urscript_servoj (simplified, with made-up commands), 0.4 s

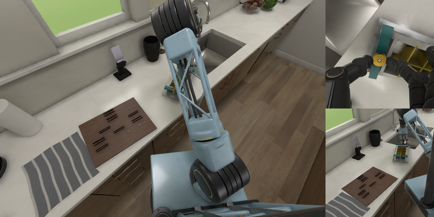R joints -20 48 -42 84 35 61 165, 820 -70 1017, 0 1 -100, -97 25 0, 25, tips 0 -26 176, 30 100 174, 0 23 178, -30 106 171. Torso joints 537. Camera 11 196 1675, 55 -6 -83, -11 -99 0
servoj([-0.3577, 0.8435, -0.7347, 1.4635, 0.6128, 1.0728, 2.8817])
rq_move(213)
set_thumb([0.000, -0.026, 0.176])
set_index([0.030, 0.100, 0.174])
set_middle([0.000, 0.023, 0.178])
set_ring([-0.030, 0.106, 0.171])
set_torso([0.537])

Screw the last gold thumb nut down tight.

servoj([-0.2942, 0.8059, -0.6193, 1.4640, 0.5135, 1.0370, 2.4287])
rq_move(207)
set_thumb([0.000, -0.027, 0.176])
set_middle([0.000, 0.025, 0.178])
set_ring([-0.030, 0.107, 0.171])
